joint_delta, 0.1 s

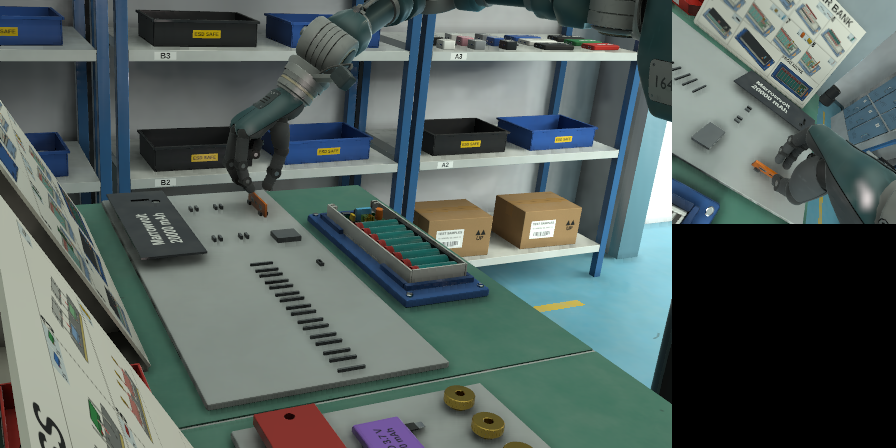R joints 89 68 -106 102 58 -45 50, 579 -304 51, 1 2 -100, 100 -1 1, 13, tips 15 33 124, 24 61 125, 6 61 125, -10 40 66, -22 39 59. Torso joints 664. Base. Camera 987 770 419, -42 -84 -35, -90 43 7

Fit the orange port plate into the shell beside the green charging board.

R499498500498500501500497t500499500i500501500m500501500r501500500l501500500 B500500500
